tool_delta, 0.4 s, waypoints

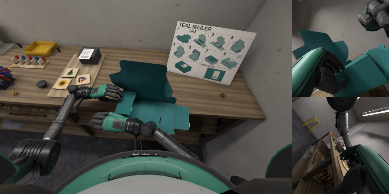R -188 513 194, -58 75 33, -80 -59 -6, 88, tips 16 -5 124, 21 98 125, 4 99 125, -13 100 122, -27 98 105. L -144 511 333, 80 60 -3, -60 80 3, 22, tips 15 -28 124, 21 -65 125, 4 -66 125, -13 -66 122, -27 -67 110. Base. Head -1 55. Camera 1438, 0 82 57, 100 0 0

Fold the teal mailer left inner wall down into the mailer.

R477505493500508500501t498500500i500501500m500500500r500499500l500500500 L499506504499501498485t500500500i500501501m501515495r500500500l500500500 B500500500
